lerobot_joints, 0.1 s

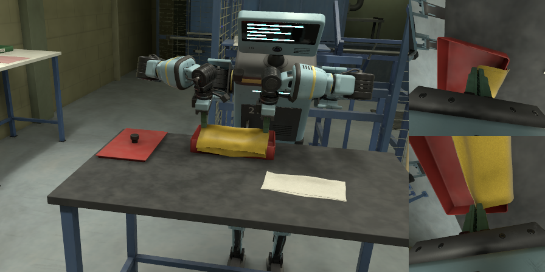R joints 142 56 -97 118 117 -100 -26, 392 -255 105, -25 -1 -97, 97 0 -25, 3. L joints 136 12 -90 97 -61 92 -3, 394 -16 107, -26 -1 -97, 97 1 -26, 3. Torso joints 332. Base. Camera 1824 -28 578, -93 -15 -34, -17 99 4
{"right_j1.pos": 142.3, "right_j2.pos": 55.7, "right_j3.pos": -97.3, "right_j4.pos": 118.4, "right_j5.pos": 117.3, "right_j6.pos": -100.2, "right_j7.pos": -26.4, "right_grip.pos": 3, "left_j1.pos": 136.1, "left_j2.pos": 11.5, "left_j3.pos": -89.8, "left_j4.pos": 97.5, "left_j5.pos": -60.9, "left_j6.pos": 91.8, "left_j7.pos": -2.9, "left_grip.pos": 2, "t1.pos": 331.7, "forward.pos": 0.0, "left.pos": 0.0, "turn_left.pos": 0.0}

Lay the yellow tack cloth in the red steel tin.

{"right_j1.pos": 141.3, "right_j2.pos": 59.6, "right_j3.pos": -97.3, "right_j4.pos": 126.8, "right_j5.pos": 116.9, "right_j6.pos": -98.0, "right_j7.pos": -22.3, "right_grip.pos": 5, "left_j1.pos": 135.9, "left_j2.pos": 12.1, "left_j3.pos": -90.9, "left_j4.pos": 105.1, "left_j5.pos": -61.1, "left_j6.pos": 87.5, "left_j7.pos": 2.7, "left_grip.pos": 0, "t1.pos": 330.9, "forward.pos": 0.2, "left.pos": -0.1, "turn_left.pos": 0.0}
